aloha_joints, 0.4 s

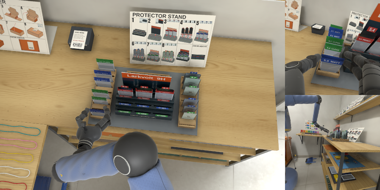R joints 119 -16 -134 103 -77 -34 -53, 853 117 978, 88 -20 -42, -15 -98 15, 69, tips 0 -47 176, 15 45 178, -15 46 178. Torso joints 645. Base. Camera 447 -66 2200, 36 -3 -93, -10 -100 0
[2.071, -0.272, -2.340, 1.800, -1.351, -0.589, -0.933, 0.46, 0.000, -0.047, 0.176, 0.015, 0.045, 0.178, -0.015, 0.046, 0.178, 0.645, 0.000, 0.000, 0.000]

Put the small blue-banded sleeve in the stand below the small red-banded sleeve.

[2.071, -0.271, -2.340, 1.800, -1.351, -0.589, -0.933, 0.33, 0.000, -0.043, 0.177, 0.015, 0.041, 0.178, -0.015, 0.042, 0.178, 0.645, 0.000, 0.000, 0.000]
